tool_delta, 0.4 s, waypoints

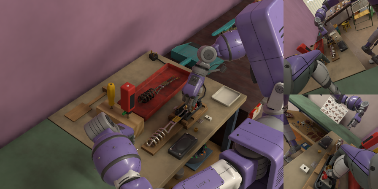R 229 1023 1151, 0 100 0, -58 0 -82, 5, tips 14 33 124, 16 63 125, 7 45 63, -10 43 56. L -36 943 830, -1 100 1, -49 0 -87, 66, tips 15 8 124, 16 -102 125, 6 -43 74, -10 -40 66. Base. Camera 1926, 1 64 77, 100 -2 0

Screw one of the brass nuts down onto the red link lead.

R499501500500499408501t500499500i500500500m500500501r500499500 L500500500500500500499t500500500i500500500m500500500r500500500 B500500500
